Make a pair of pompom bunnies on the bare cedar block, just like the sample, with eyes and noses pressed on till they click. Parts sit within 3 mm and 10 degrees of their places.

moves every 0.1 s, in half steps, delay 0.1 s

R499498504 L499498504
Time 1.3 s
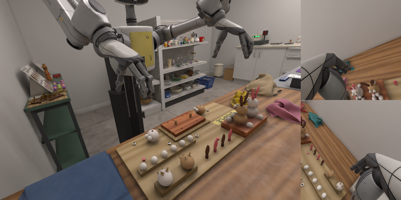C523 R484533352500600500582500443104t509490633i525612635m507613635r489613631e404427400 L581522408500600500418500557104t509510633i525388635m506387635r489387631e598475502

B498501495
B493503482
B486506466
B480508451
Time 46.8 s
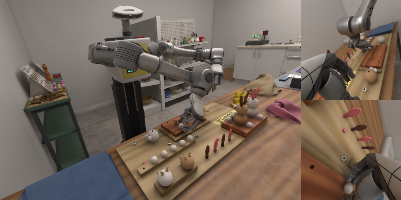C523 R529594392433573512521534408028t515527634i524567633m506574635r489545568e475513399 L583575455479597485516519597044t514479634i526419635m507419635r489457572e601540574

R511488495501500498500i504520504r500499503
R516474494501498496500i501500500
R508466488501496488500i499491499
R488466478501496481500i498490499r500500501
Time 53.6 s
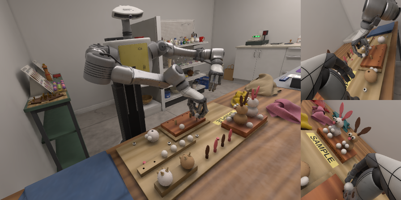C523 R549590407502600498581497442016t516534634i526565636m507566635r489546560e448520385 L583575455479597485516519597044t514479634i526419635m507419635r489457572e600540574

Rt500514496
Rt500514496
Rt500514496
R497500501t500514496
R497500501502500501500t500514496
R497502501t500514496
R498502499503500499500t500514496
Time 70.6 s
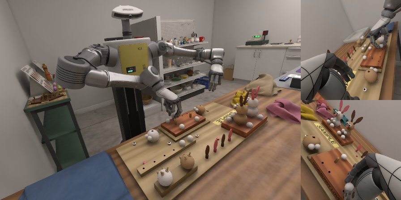C523 R520590412502600498581497441016t516534634i526564635m507567635r489546560e425520380 L583575455479597485516519597044t514479634i526419635m507419635r489457572e600540574

Rt500512497
R497500501498500499500t500512497
Rt500512497
R499500502497500498500t500512496
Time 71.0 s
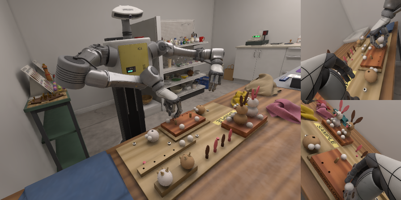C523 R520590412502600498581497441016t516534634i526564635m507567635r489546560e425520380 L583575455479597485516519597044t514479634i526419635m507419635r489457572e600540574

R499502502496500499500t500512496
R498504503496500499500t500512496
R498504503497500498500t500512497
R496506502t500512497
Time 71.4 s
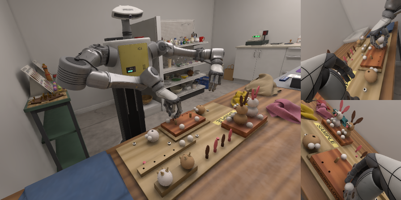C523 R520591412503600495581494442016t516534633i526564635m507567635r489546560e426522380 L583575455479597485516519597044t514479634i526419635m507419635r489457572e600540574

R497504501t500512497
R497502501t501512496
R497502501t501512496
Rt501512496
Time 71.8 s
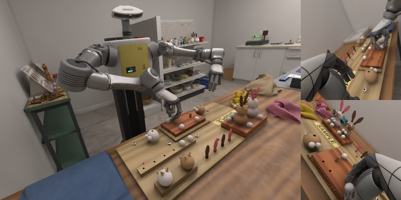C523 R520592412504600495581494442016t516534634i526564635m507567635r489546560e426523380 L583575455479597485516519597044t514479634i526419635m507419635r489457572e600540574

Rt501512497
Rt501512497
Rt501512497
Rt501512497
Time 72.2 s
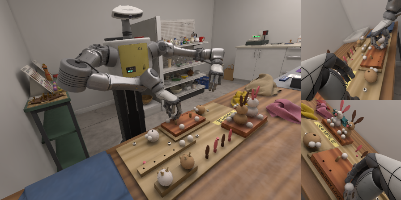C523 R520593412504600495581494442016t516534634i526564635m507567635r489546560e426523380 L583575455479597485516519597044t514479634i526419635m507419635r489457572e600540574

R499502502t501512497
R499506502498500499500t501512496
R497508501t501512496
R497508501t500506498i499497499m500496498
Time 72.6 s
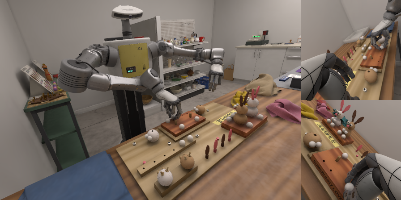C523 R520594412504600494581493442016t516534634i526564635m507567635r489546560e426524380 L583575455479597485516519597044t514479634i526419635m507419635r489457572e600540574

Rt500500501i500500501m500499500
R497502501t500499500i500501500m500501500
Rm500501500
R497496501t500500499i500501500m500501500
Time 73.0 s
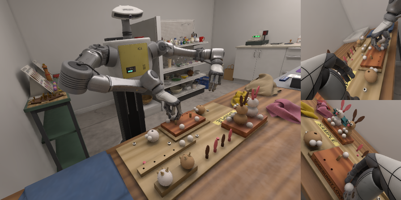C523 R520595412504600494581493442019t515532634i526565635m507568636r489546560e426525380 L583575455479597485516519597044t514479634i526419635m507419635r489457572e600540574

R497488501t500499500i500502500m500501500
R497476501t499496500i500506500m500506500r500500501
R497464498500502500500t499495501i500508500r500498505e499472497
R497460486502506501500t499497500r500497507e499462497
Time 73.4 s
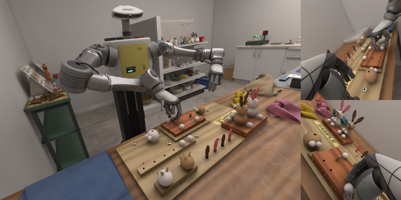C523 R520593412504600494581493442023t515530634i526568635m507571636r489546560e426523380 L583575455479597485516519597044t514479634i526419635m507419635r489457572e600540574

R500462468503510499500r500498507e492464497
R502468446503514499500r500499506e485468497
R504476423503518502500e482472498 Le501504496
R504486411503518502500i499500500e482482498
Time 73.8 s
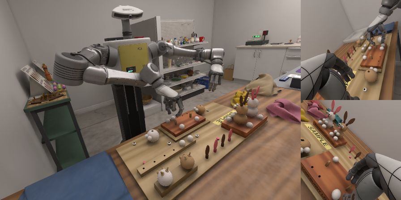C523 R521585406504600495577494436031t515527634i526574635m507575636r489543569e424516379 L583575455479596485516519597044t514479634i526419635m507419635r489457572e600540574

R506492408503516499500r500500501e482488498
R506498408503514499500e487492498
R505506407502516501500e495496497
R505516414502516501500e504508501
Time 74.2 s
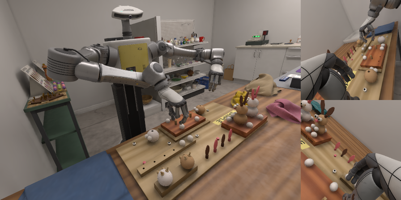C523 R522584386502600498568497427031t515527634i525574635m507575636r489543571e420512379 L583575455479597485516519597044t514479634i526419635m507419635r489457572e600540574

R504530426502516501500e513520499
R502536443502516501500e513526502
R499532466500512500500e514524500
R498522484498506499500e509518501
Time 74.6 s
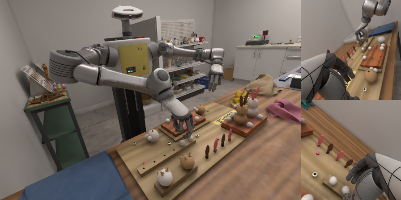C523 R524589370500600500559500419031t515527634i525574635m507575636r489543571e422515379 L583575455479597485516519597044t514479634i526419635m507419635r489457572e600540574

R498510496
hold
hold
hold
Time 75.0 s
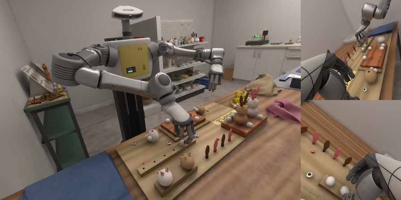C523 R524592368500600500557500418031t515527634i525574635m507575636r489543571e422517379 L583575455479597485516519597044t514479634i526419635m507419635r489457572e600540574

R497502501500502500500
R497506501
R497510501
R497514501
